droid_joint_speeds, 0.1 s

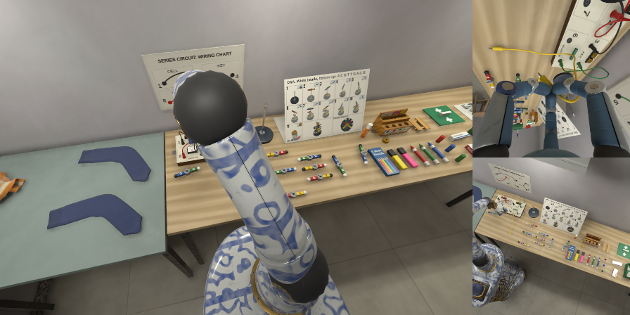R joints -37 32 -27 105 -14 38 42, 554 39 199, 23 -33 -91, 92 -24 32, 4, tips 0 -10 132, 9 5 133, -9 4 133. Torso joints 576. Base. Head -14 53. Camera 12 132 812, 58 -15 -80, -24 -97 0

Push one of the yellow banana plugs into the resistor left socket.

[-0.42, 0.69, -0.50, -0.25, 0.00, -0.52, 1.17, 1.00, 0.000, 0.000, 0.000, 0.000, 0.000, 0.000, 0.000, 0.000, 0.000, 0.000, 0.000, 0.000, 0.00, 0.00, 0.00]
